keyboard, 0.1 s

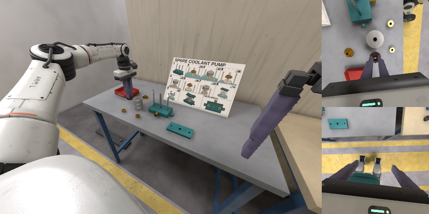R 204 164 66, 0 100 0, 78 0 -63, 128. L -199 331 608, 0 100 0, -49 0 -87, 18. Base. Camera 406, 0 57 82, 100 0 0

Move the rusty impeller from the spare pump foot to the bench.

L> f14 x10
